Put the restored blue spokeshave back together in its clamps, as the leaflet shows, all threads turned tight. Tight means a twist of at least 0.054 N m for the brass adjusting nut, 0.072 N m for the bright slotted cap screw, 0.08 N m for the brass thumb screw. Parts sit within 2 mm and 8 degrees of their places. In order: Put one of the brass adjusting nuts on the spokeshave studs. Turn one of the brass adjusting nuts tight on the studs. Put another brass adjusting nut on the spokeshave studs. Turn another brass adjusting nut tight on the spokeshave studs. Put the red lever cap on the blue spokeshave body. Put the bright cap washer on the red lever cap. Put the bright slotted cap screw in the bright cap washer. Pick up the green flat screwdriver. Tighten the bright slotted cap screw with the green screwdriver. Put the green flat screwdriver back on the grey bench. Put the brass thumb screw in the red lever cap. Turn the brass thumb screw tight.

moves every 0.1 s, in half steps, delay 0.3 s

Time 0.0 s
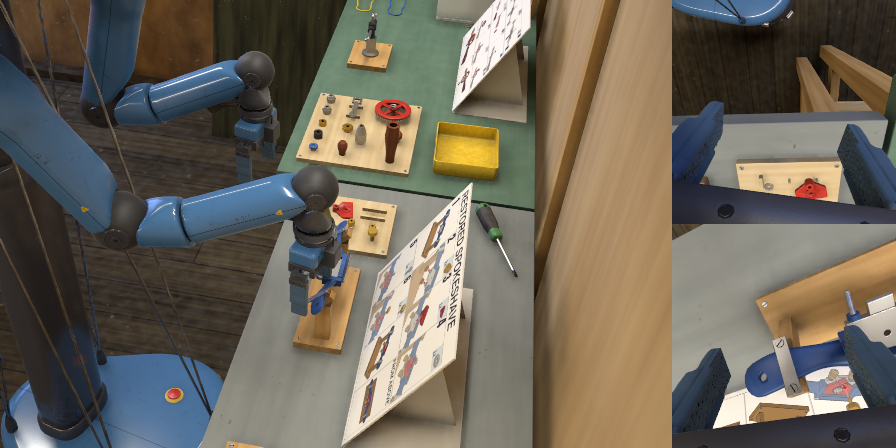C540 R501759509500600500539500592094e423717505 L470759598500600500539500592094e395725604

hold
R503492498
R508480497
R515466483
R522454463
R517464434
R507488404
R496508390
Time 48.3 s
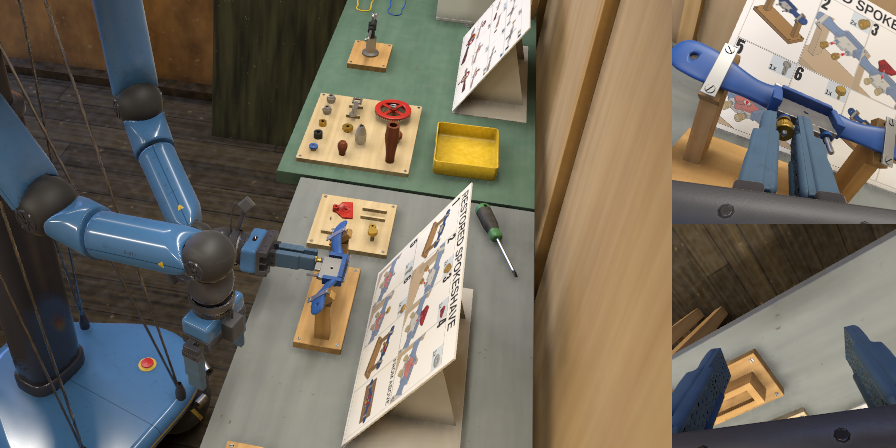C540 R464759467500600500549500587094e395711506 L503763535598500481481488403014e411726608

L500498500612500479500
L500498500614500477500
L500500500615500479500
L500500500615498479500
L500500500588500483500
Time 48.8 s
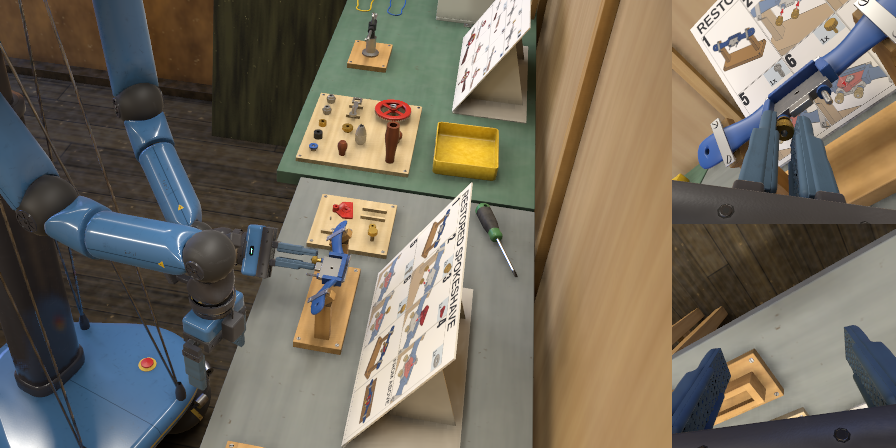C540 R464759467500600500549500587094e395711506 L503763535598499480490584446014e411726608

L500500500542500493500
hold
hold
L500500500500500500510
L500500500500500500506
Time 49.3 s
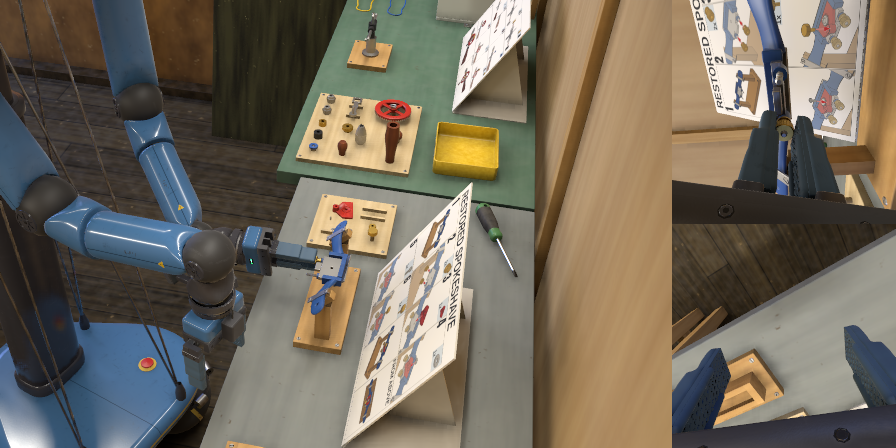C540 R464759467500600500549500587094e395711506 L503763535598499480506596527015e411726608

hold
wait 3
L498498501
L490498503498500501500
L479500506492500506500
L475502517470498520500
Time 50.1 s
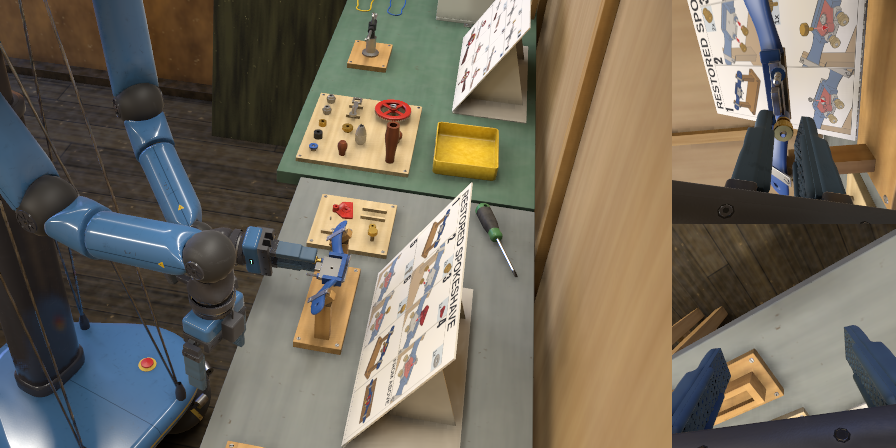C540 R464759467500600500549500587094e395711506 L503763535598500480506596528020e411726608

L479502529447496536500
L495500546433490547500
L512496561425482553500
L517494565423476554500
L517496565426470552500
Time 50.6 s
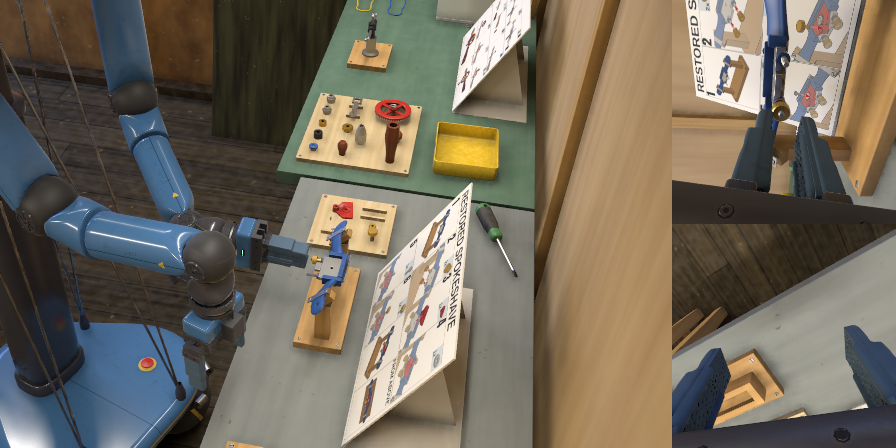C540 R464759467500600500549500587094e395711506 L498764537598508481494599512020e406728616

L517498565429464552500
L516498563432458553500
L520500558436450552500
L523504556439446552500
L526508550444440551500
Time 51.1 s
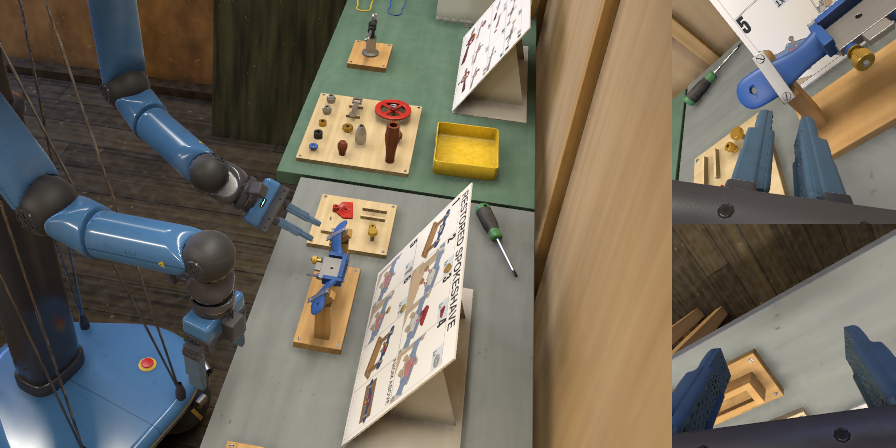C540 R464759468500600500549500587094e395711506 L503762556586547483454561435020e400729627

L530512545451436551503
L533514540455432550500
L537518537460428549500
L542522531467424546500
L545524526473420546500
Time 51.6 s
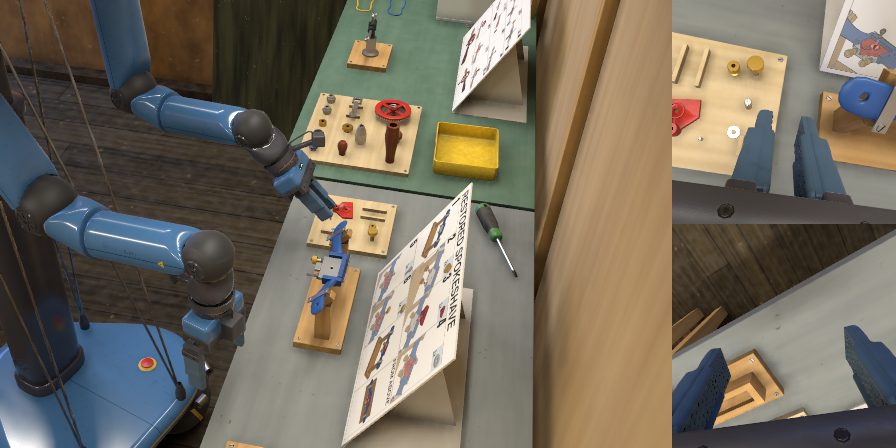C540 R464759467500600500549500587094e395711506 L510764571562578488488494401020e407728622

L549528520479418544500
L552530518485416542500
L549526518491418540503
L542522515497426535500
L529516511500446526500
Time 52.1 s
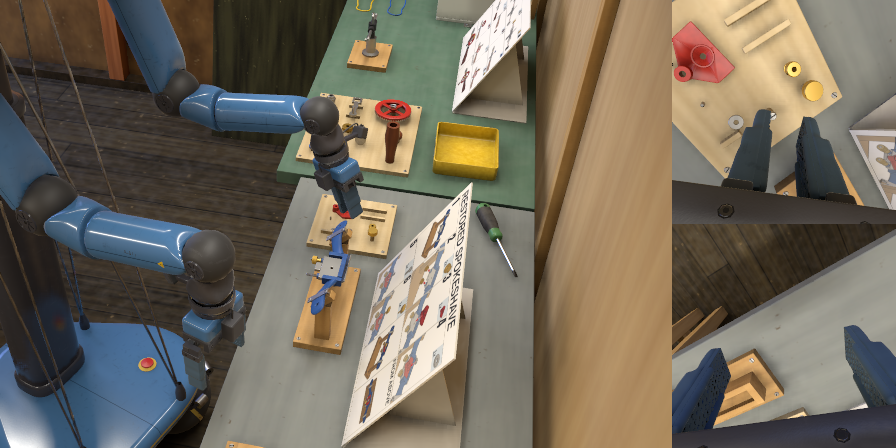C540 R464759467500600500549500587094e395711506 L522771579528596495565478428023e432722613

L516508508501466514500
L506504505501484507500
hold
hold
hold
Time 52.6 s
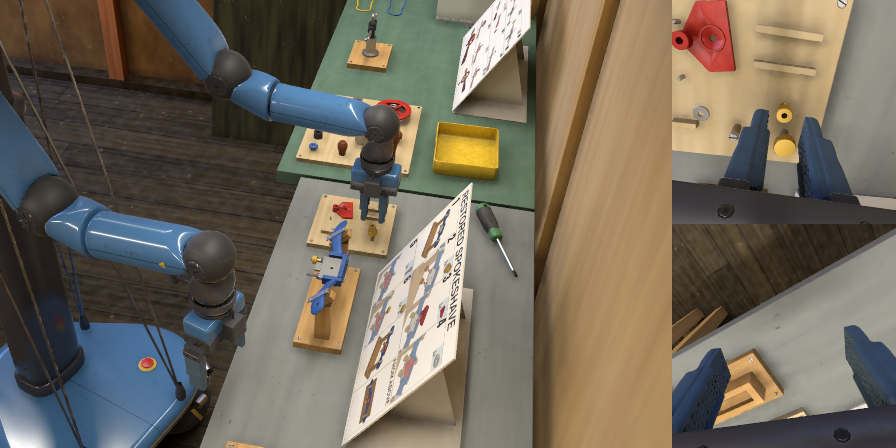C540 R464759467500600500549500587094e395711506 L532777583500600500598500479026e456707607

hold
hold
L500508500
L499516498
L499520498
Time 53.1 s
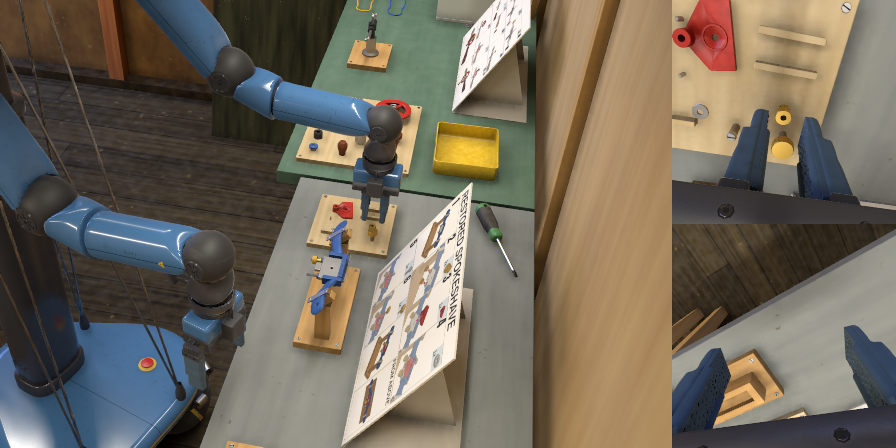C540 R464759467500600500549500587094e395711506 L532777583499600500598501481026e457706607

L499524498
L500522500500500497500
L500516500
hold
L500500500
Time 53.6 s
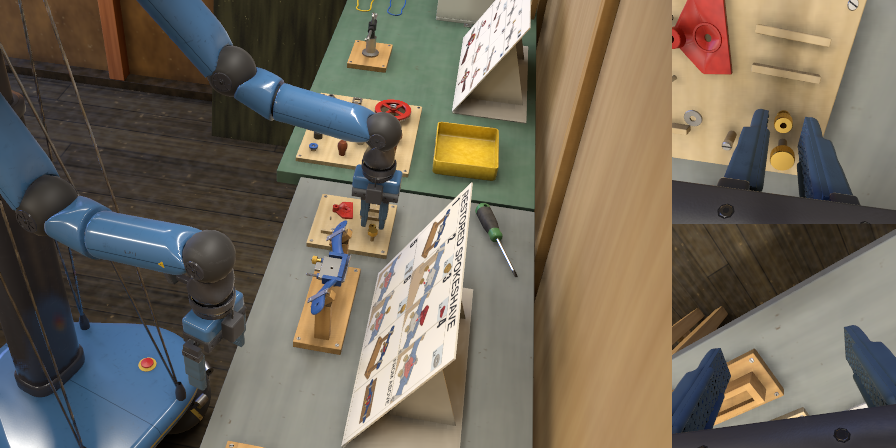C540 R464759467500600500549500587094e395711506 L532781583499600500598501480026e458705607

L498500501500500500484
hold
hold
hold
hold
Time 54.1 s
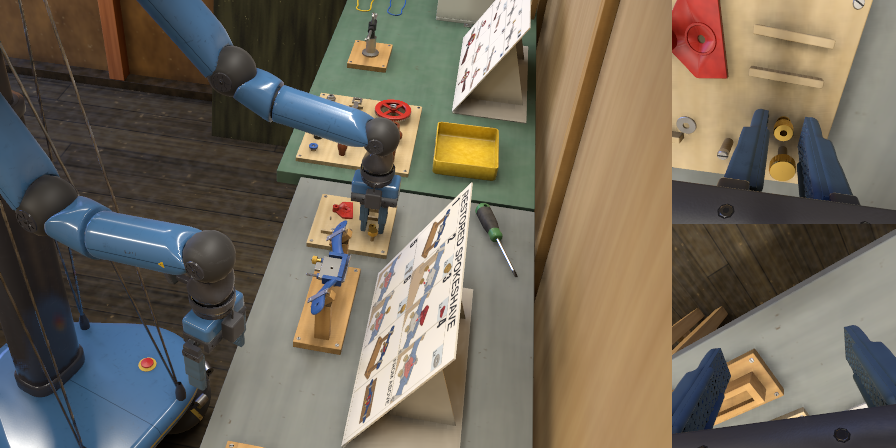C540 R464759467500600500549500587094e395711506 L532784583500600500598500480026e458706607

hold
L500498500500500500494
L500498500500500500504
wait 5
L500490500
L500478500
L499468498499502493500
L494464495498506484500
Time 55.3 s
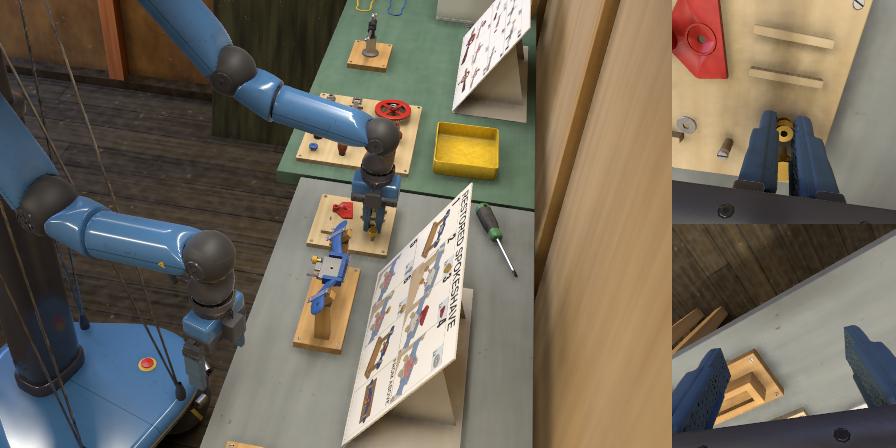C540 R464759467500600500549500587094e395711506 L532784583500600500598500480014e458706607

L474470490496508475500
L455476484494510466500
L438478479497514460500
L430476471497516454500
L429478464498514451500
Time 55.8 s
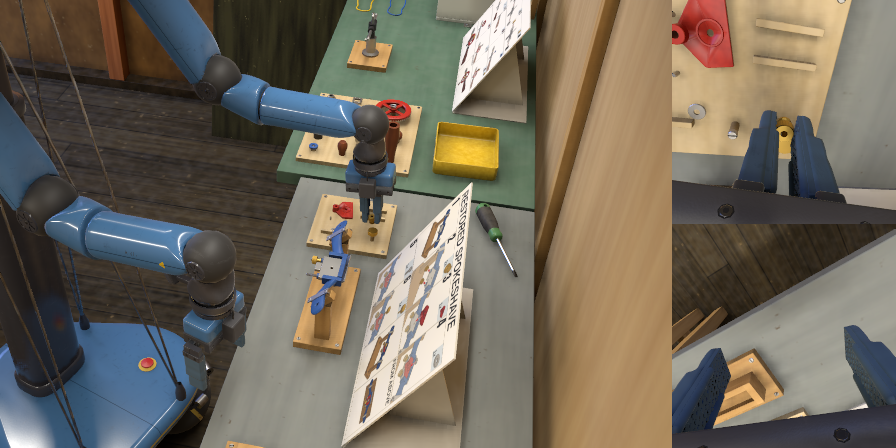C540 R464759467500600500549500587094e395711506 L531776582509600499597491478014e448714609

L435482455496514450500
L440486445498514448500
L444492437501514449500
L451496430502512448500
L454496424502512448500
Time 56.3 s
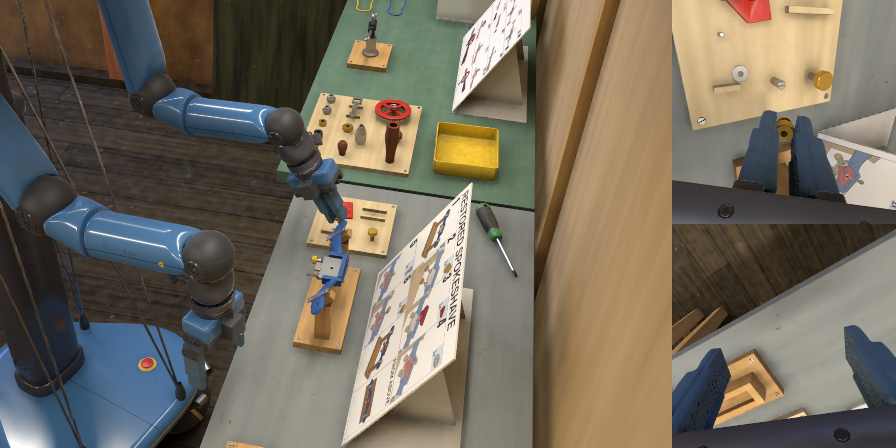C540 R464759467500600500549500587094e395711506 L512770573552585491579448466014e413728618

L456496420504512449500
L459496418505510451500
L468492416505508448500
L475488416505506448500
L486484420505504454500
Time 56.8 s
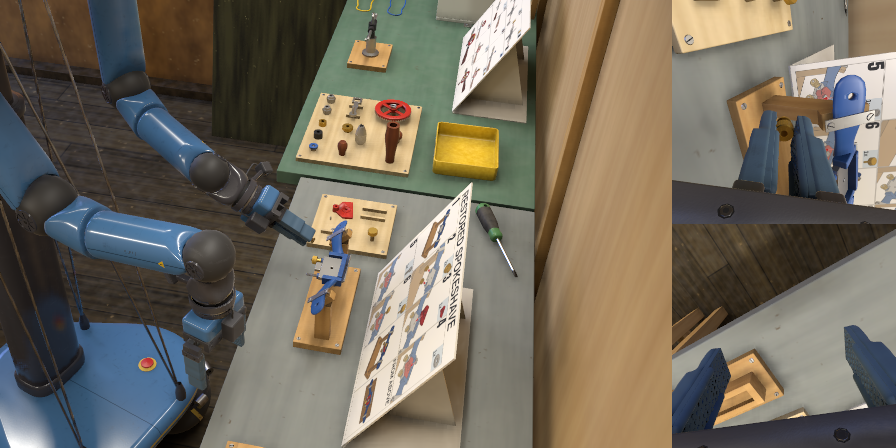C540 R464759468500600500549500587094e395711506 L498768553585551485541419457014e401729626

L501480429505502461500
L507482447504502472500
L504488466503502480500
L501494484
L499496496500500497500
